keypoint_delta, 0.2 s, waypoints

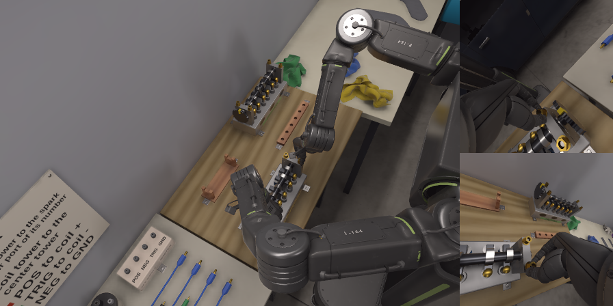R 138 948 588, 5 98 -20, -28 20 94, 3, tips 14 28 105, 13 49 105, 5 38 53, -9 36 47, -18 35 43. L 8 948 367, -16 98 13, -78 -20 59, 3, tips 13 -28 105, 13 -49 105, 6 -38 53, -8 -36 48, -18 -35 43. Base. Camera 1108, -8 83 55, 99 10 0

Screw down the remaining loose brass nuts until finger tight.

R497498500509498498501500504t500500500i500502500m500499501r500499500l500500500 L503499502489498496499501496t500500500i500498500m500501501r500500500l500500500 B500500500
